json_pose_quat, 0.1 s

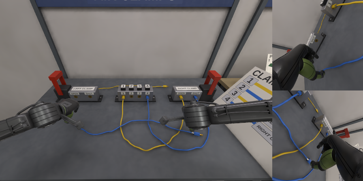R 450 -248 82, 3 -38 -93, 99 -11 7, 30, tips 15 16 125, 15 79 126, 7 43 75, -10 40 66, -21 39 60. L 495 313 82, 22 35 -91, -96 23 -15, 29, tips 15 -16 125, 15 -76 125, 7 -43 74, -10 -40 66, -21 -39 59. Base. Head 0 37. Camera 109 1 532, 79 0 -61, 0 -100 0
{"right": {"position": [0.450, -0.248, 0.082], "rotation": [0.154, 0.735, 0.649, -0.118], "gripper": 0.030, "thumb": [0.015, 0.016, 0.125], "index": [0.015, 0.079, 0.126], "middle": [0.007, 0.043, 0.075], "ring": [-0.010, 0.040, 0.066], "little": [-0.021, 0.039, 0.060]}, "left": {"position": [0.495, 0.313, 0.082], "rotation": [0.203, -0.618, 0.756, 0.067], "gripper": 0.029, "thumb": [0.015, -0.016, 0.125], "index": [0.015, -0.076, 0.125], "middle": [0.007, -0.043, 0.074], "ring": [-0.010, -0.040, 0.066], "little": [-0.021, -0.039, 0.059]}, "base": [0.000, 0.000, 0.000], "head": [-0.001, 0.651]}

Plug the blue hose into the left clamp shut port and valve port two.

{"right": {"position": [0.448, -0.263, 0.083], "rotation": [0.187, 0.737, 0.623, -0.183], "gripper": 0.027, "thumb": [0.015, 0.015, 0.125], "index": [0.015, 0.077, 0.126], "little": [-0.021, 0.039, 0.059]}, "left": {"position": [0.511, 0.351, 0.082], "rotation": [0.253, -0.582, 0.764, 0.115], "gripper": 0.020, "thumb": [0.015, -0.023, 0.125], "index": [0.015, -0.071, 0.125]}}
